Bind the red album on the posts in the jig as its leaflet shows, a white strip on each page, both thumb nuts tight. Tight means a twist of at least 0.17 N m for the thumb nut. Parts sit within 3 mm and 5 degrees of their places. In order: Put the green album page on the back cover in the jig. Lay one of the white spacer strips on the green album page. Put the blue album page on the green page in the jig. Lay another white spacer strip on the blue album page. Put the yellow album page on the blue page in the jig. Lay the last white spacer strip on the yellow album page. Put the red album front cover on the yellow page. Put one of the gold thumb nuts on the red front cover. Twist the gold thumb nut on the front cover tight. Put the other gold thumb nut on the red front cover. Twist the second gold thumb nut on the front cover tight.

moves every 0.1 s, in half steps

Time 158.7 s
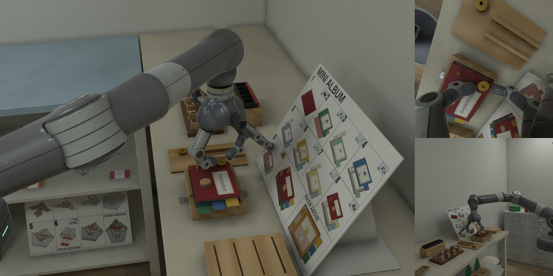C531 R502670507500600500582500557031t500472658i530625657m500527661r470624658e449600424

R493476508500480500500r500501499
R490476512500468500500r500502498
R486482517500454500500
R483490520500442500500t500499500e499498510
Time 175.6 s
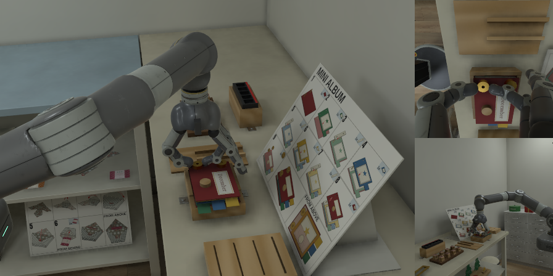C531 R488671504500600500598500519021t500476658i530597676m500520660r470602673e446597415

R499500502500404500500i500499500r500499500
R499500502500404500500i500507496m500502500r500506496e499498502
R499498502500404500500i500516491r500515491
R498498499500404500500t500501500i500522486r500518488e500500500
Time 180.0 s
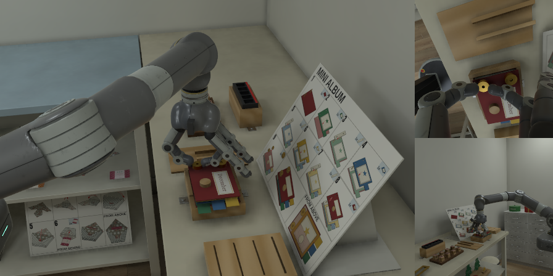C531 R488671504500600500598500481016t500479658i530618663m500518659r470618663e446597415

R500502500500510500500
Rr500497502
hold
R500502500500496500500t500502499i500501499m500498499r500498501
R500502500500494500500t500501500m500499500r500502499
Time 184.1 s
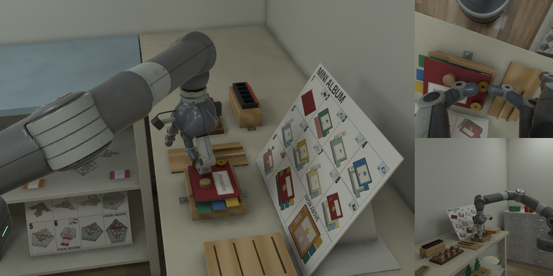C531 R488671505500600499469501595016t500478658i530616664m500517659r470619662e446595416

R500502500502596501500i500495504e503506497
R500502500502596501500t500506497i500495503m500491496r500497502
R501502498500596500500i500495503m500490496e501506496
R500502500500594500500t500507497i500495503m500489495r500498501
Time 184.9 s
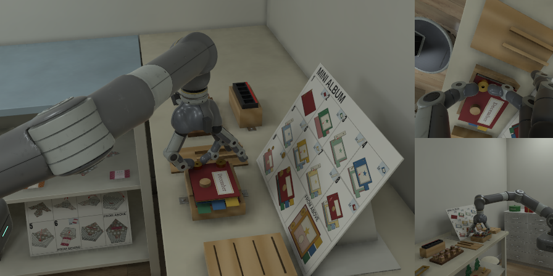C531 R488671505500600500587500548016t500478658i530605671m500517660r470608669e446597415

R498502499500596500500i500493504r500492505
R500502500500588500500i500494503m500487494r500493504e503506497
R500502500500554500500t500508496
Ri500497501m500488494r500497501
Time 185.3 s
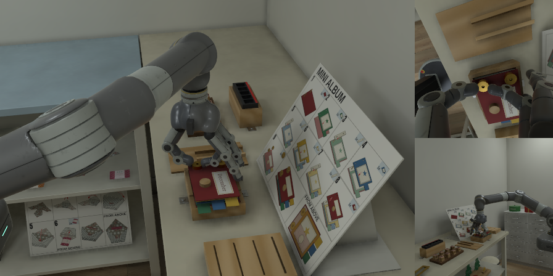C531 R488671504500600500598500481016t500478658i530596675m500517660r470601674e446598415

R497502501500502500500m500489495
Rt500507497
Rr500494503
R500500500m500490495r500493503
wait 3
R500500500500500500500
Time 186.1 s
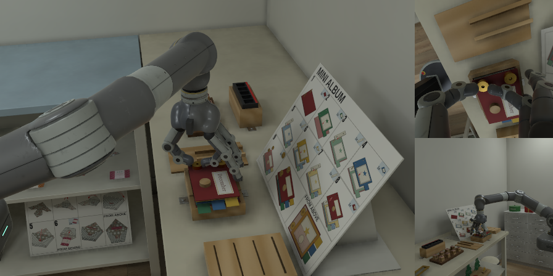C531 R488671504500600500598500481016t500478658i530595676m500517660r470601673e446597415

hold
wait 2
Rm500491496r500495503
R500502500500498500500t500503498m500495498r500497501
R497504501500488500500t500499500m500501500r500499500
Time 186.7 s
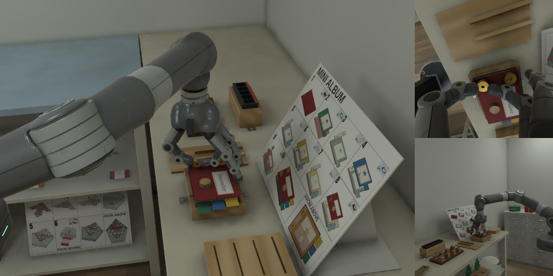C531 R488671504500600500599500483016t500478658i530595676m500517660r470600673e446597415

R497504501500456500500t500498500m500502500r500500499
R499502502499422502500t500497500m500503500r500501500e501500504
R499502502499406502500t500495500m500504500
R499502502500404500500t500497500m500503500e500500500
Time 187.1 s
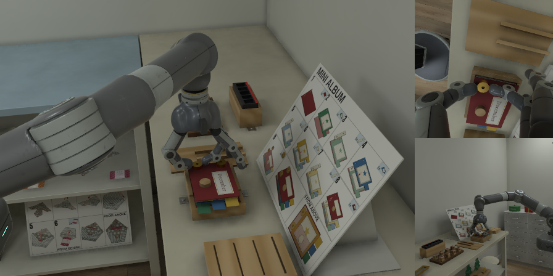C531 R488672505500600500591500540023t500474658i530595676m500521660r470601673e446597415

R498498499501404498500
R500498500500404500500i500511494m500502500r500509495e498498499
R500500500500404500500t500501500i500520489r500515490
R499500502500404500500i500520488r500516489e499498502
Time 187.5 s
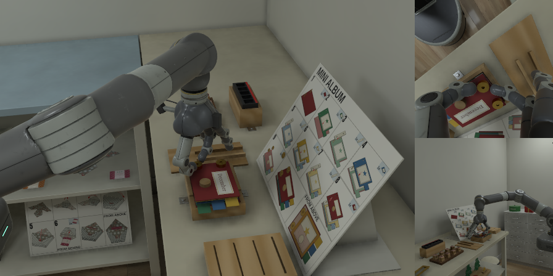C531 R488672505500600500540500592025t500474658i530609669m500523660r470611667e446596415

R498498499500404500500i500517488r500514490
R498500499500404500500i500511491e499498502
R500500500500404500500i500508494r500506495
R500500500500404500500r500503497e499500502
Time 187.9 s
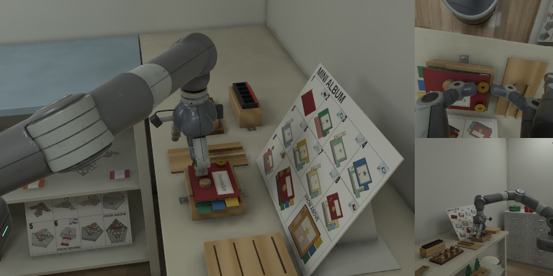C531 R488671505499600500468499595025t500475658i530624658m500523660r470622659e446596416

R500500500498406499500i500502498
R499500497498406499500r500502499e500498500
R498500499500404500500
R501500498500404500500e499500497
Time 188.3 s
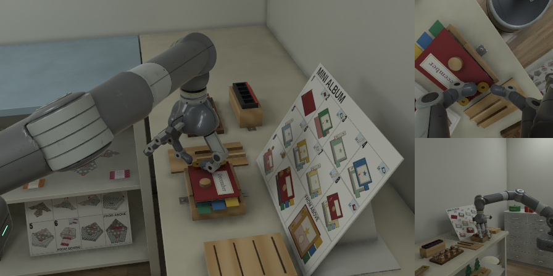C531 R487672505500600500412500548025t500475658i530624657m500523660r470625657e445595416

R500500500500404500500
R500500500500406500500e499498497
R501500498501408498500
R501500498500438500500
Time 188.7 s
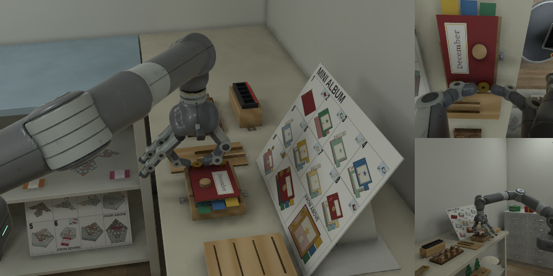C531 R488672504500600500402500481025t500475658i530624657m500523660r470625657e445595415

R500498500500476500500
hold
R500500500
Rt500502500m500498500
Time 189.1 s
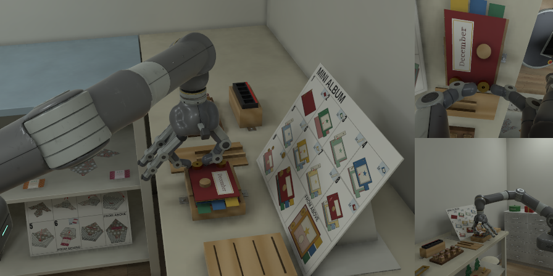C531 R488671504500600500403500476025t500475658i530624657m500523660r470625657e445594416

R500500500500504500500t500505500m500496500
R498500499500510500500m500496500e503506499
R498500499500540500500t500504500m500496500e503508499
R500500500500574500500t500501499i500499501m500497499r500499501
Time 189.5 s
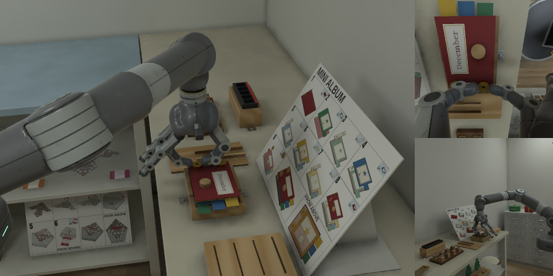C531 R488671505500600500400500498017t500478658i530624657m500519660r470625657e445595415

R500500500500592500500i500497503m500497498r500498502e502502501
R500502500500596500500t500503498m500496498r500497503
R500502500500596500500t500503499i500496504r500497503e503504499
R500502500500596500500i500494505m500496499r500497503
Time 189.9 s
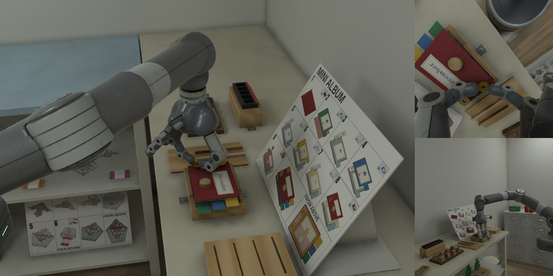C531 R488671505500600500424501565017t500478657i530621660m500518659r470622660e445595416

R500502500502596501500t500504499i500493505m500495499r500497503
R500502500502596501500t500505498i500495504m500494498r500497502e503506499
R500502500499596502500i500496503m500493498
R500502500499596502500t500506498i500496503m500492497r500499501e503506499
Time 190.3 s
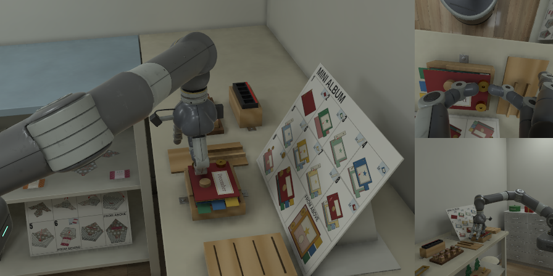C531 R488671505500600500488500599016t500478658i530615665m500518659r470614666e445595416

R500502500500596500500t500506497i500495503m500491496r500501499
R500502500500596500500t500507497i500495503m500490496r500502499e501506496
R500502500500596500500i500495503m500490495r500499500
R500502500500596500500t500508496i500495503m500489495r500498502e501504496
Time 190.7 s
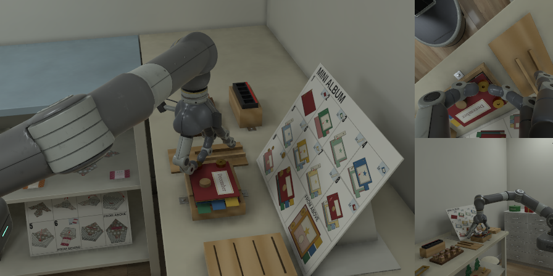C531 R488671505500600500559500581016t500478658i530609669m500518659r470613666e446596416

R500502500500596500500i500495503m500488495r500497502
R500502500500596500500t500509496i500494503m500487494e503506497
R498502499500594500500t500509495i500494503r500499501
R498504499500594500500t500510495i500493504m500486493r500495503e502506494
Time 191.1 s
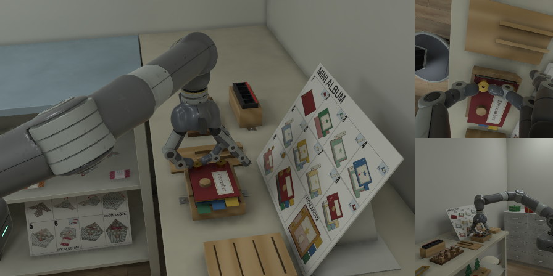C531 R488671504500600500598500521016t500478658i530602672m500518660r470612667e446597415

R498504499500596500500t500509495i500494503m500487493r500494504
R500502500500570500500i500495503m500487494
R500502500500530500500r500495503
Rt500509496i500498501
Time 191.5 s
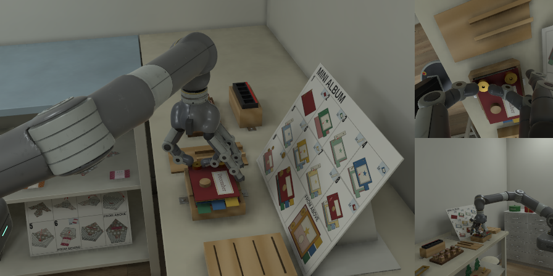C531 R488671504500600500598500479016t500478658i530596676m500518660r470605672e446597415

hold
Rt500508496m500488494r500497501
R499504502500496500500t500504498m500494497r500499501
R499504502500492500500t500499500i500501500m500499500r500501500
R499502502500468500500t500498500m500502500e503508497
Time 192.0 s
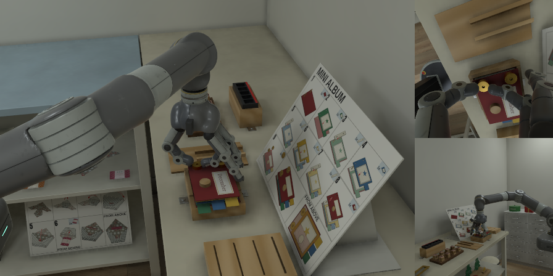C531 R488671504500600500598500482016t500478658i530596676m500518659r470605672e446597415

R499502502500430500500t500497500m500503500
R500502500500408500500t500496500m500504500
R497500501500402500500r500501499e498498499
R497500501500402500500i500502499r500502498
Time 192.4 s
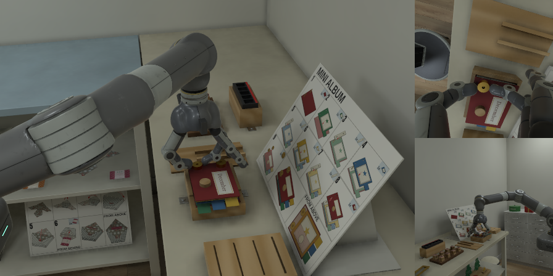C531 R488672505500600500591500542023t500475658i530596676m500522660r470605672e446597415

R500500500500404500500i500515492r500507495e500498500
R500498500500404500500i500517490m500501500r500511492
R500500500500406500500t500501500i500516490r500513490e498498499
R500500500500406500500i500512491r500513490
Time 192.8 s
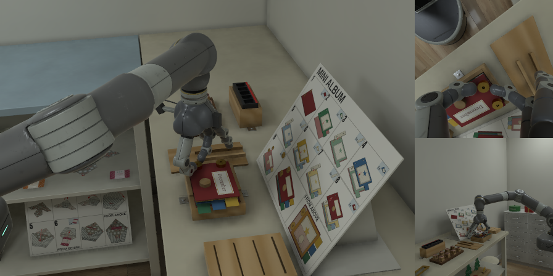C531 R488672505500600500539500592025t500474658i530612667m500523660r470615665e446596415

R500500500500404500500i500512491e500500500
R498498499500404500500r500505495
R498500499500404500500i500505495e498498499
R500500500500406500500r500501499
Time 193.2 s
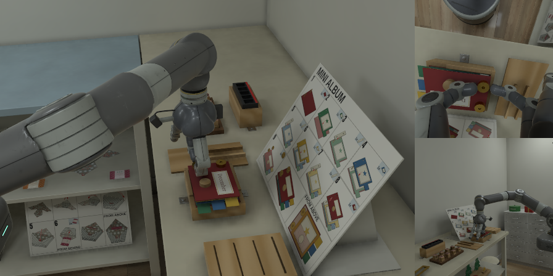C531 R488672505500600500466500594024t500475658i530623658m500523660r470621660e446596415

R500500500500404500500i500502499r500503497e500500500
R500500500501404498500r500503497
R499500497501406498500r500505496e498498499
R499500497498404499500
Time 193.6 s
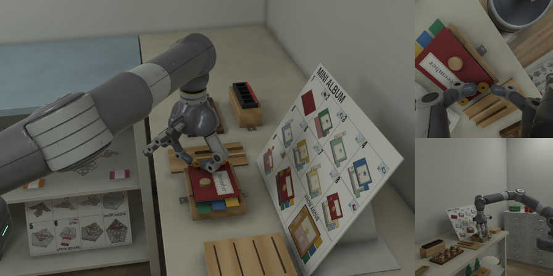C531 R487672505500600500412500547024t500475658i530625657m500523660r470620661e445595415

R500500500498404499500r500505496e499500502
R502498501500404500500r500504496
R501500498500424500500r500502498
R500500500500462500500
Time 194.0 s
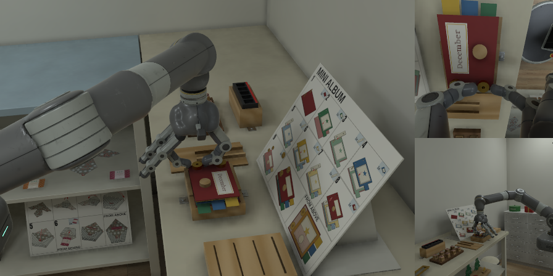C531 R488672504500600500402500481024t500475658i530625657m500523660r470625657e445594416

hold
R500500500
hold
R500498500500502500500t500505500m500496500
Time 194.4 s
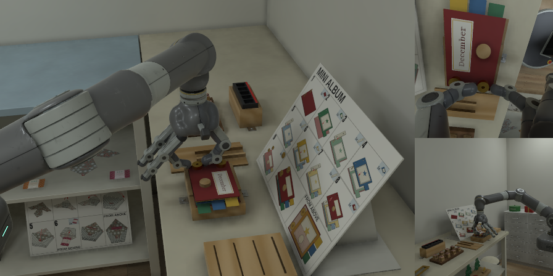C531 R487672504500600500403500476024t500475658i530625657m500523660r470625656e445594416

R500500500500506500500e503506497
R500500500500526500500m500496500e504506495
R500500500500562500500t500500499m500499499r500499501
R498502499500588500500t500501499i500497503m500497499r500496503e501502498
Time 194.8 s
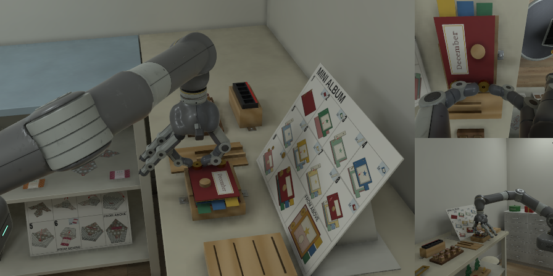C531 R488671505500600500400500500017t500478658i530625657m500519660r470625657e445595416

R498502499500596500500t500502499i500495505m500496499r500495505
R500500500500596500500i500494505m500496499r500494505e501504498
R500500500500596500500t500503499i500497502r500495504
R500502500500594500500e503504499
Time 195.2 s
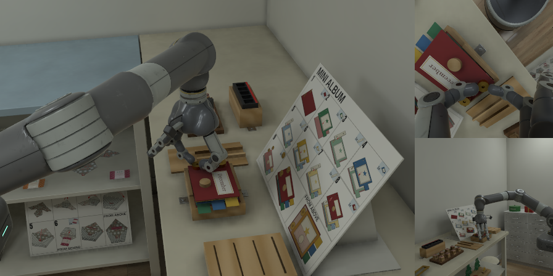C531 R488671505500600500426500567017t500478658i530617664m500518659r470619662e445595416

R500502500500596500500t500504499
R500502500500596500500i500505496r500499501e503504499
R500502500500596500500i500505496
R500502500502596501500r500499501e501506496
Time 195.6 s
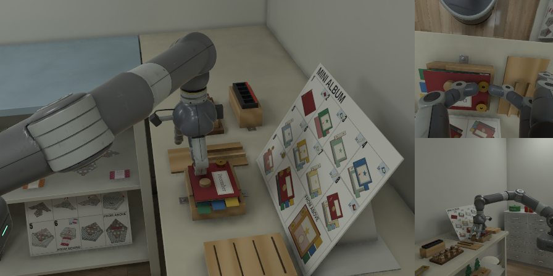C531 R488671505500600500491500600016t500478658i530616664m500518659r470617663e446595416

R500502500502596501500
R500502500500594500500e503506499
R500502500500594500500
R500502500500596500500r500499500e503506499
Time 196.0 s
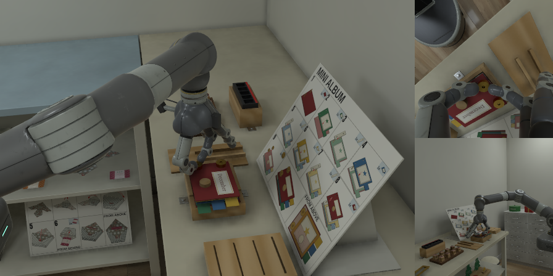C531 R488671505500600500560500580016t500478658i530617664m500519659r470616664e446596415

R500502500500596500500
R500502500500596500500t500503499m500495498e503506497
R500502500500596500500
R500502500502596501500
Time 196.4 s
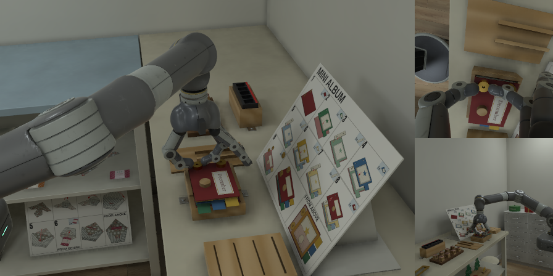C531 R488671504500600500598500519016t500479658i530617664m500519659r470615664e446597415

R500502500500582500500e501506496
R500502500500546500500
hold
hold
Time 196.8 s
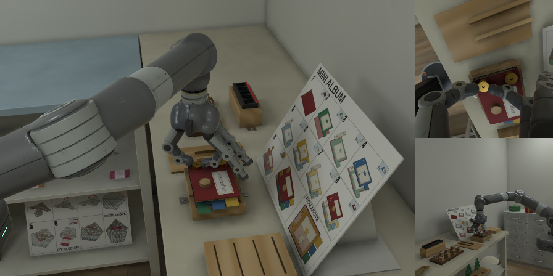C531 R488671504500600500598500479016t500479658i530617664m500519659r470615664e446598415

R500502500500494500500m500496499
R500502500500486500500t500501499i500501499m500498499
R500502500500454500500t500499500i500501500m500501500
R499502502500420500500t500498500m500502500e499498502
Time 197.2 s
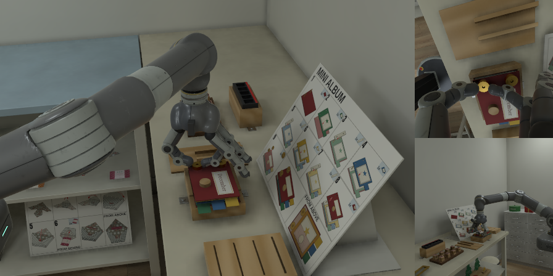C531 R488672504500600500600500496017t500478658i530616664m500519659r470615664e446597415

R499502502500404500500t500496500i500501499m500504500
R499500502500402500500i500500501e499498502
R500498500500404500500i500501500
R500500500500404500500i500502499r500503498e499498502
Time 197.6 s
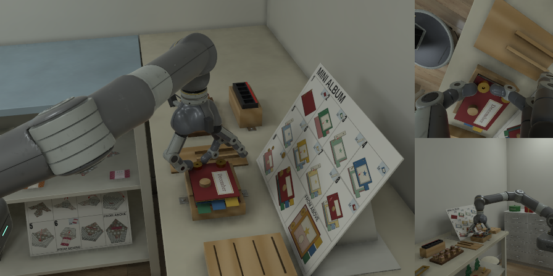C531 R488672505500600500577500564024t500475658i530617664m500522659r470615664e446596415

R500500500501404498500i500505496r500506496
R500500500500404500500i500506495m500500501r500507495e499498502
R500498500500404500500i500505495r500506495
R500500500500404500500e500500500
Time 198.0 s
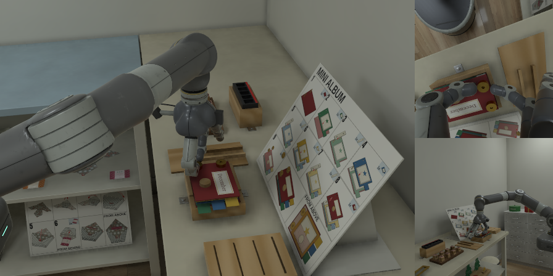C531 R488672505500600500513500599024t500475657i530622660m500523660r470622659e446596416

R498500499500406500500i500503497
R498500499500406500500e499498502
R498500499501404498500r500501499
R498500499501404498500e500500500
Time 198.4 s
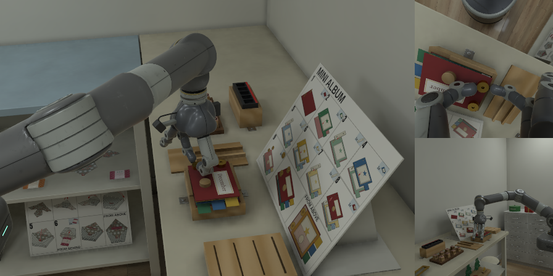C531 R487672505500600500443500582024t500475657i530621661m500523660r470624657e445595415

R501498498498404499500i500505496
R500500500500404500500e500500500
R500500500500406500500
R501500498500406500500i500501499e500500500
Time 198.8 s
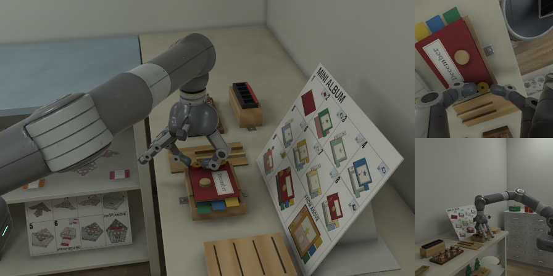C531 R487672504500600500403500523024t500475657i530625657m500523660r470625657e445595415

R500498500500406500500
R500500500500436500500
hold
R500500500
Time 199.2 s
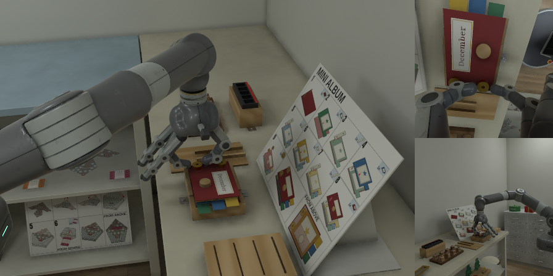C531 R487672505500600500403500476024t500475657i530625657m500523660r470625657e445594416

hold
Rt500503500m500497500
R500500500500502500500t500505500m500495500
R500500500500508500500m500495500
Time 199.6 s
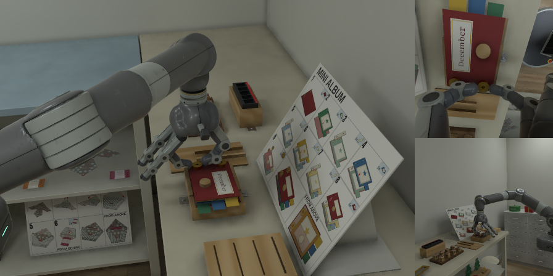C531 R488672504500600500402500478019t500477658i530625657m500520660r470625657e445594416

R500500500500540500500t500500501e503506497
R498500499500576500500t500501499i500498502m500496498r500498502
R500502500500592500500i500496503r500496504e501504498
R500500500500596500500t500503499i500496503m500496498r500495505
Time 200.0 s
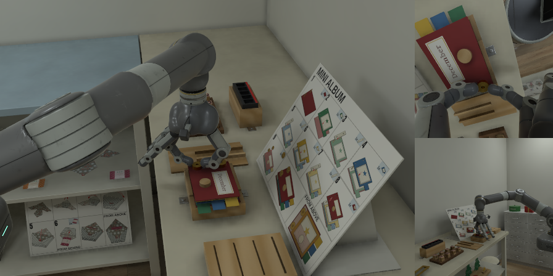C531 R487672505500600500406500534017t500477657i530622659m500518660r470623659e445595415

R500500500500596500500i500497503r500494505e502504501
R500500500500596500500i500496503r500498502
R500502500500596500500t500504499i500495504e504504501
R500502500500594500500i500496503r500499500
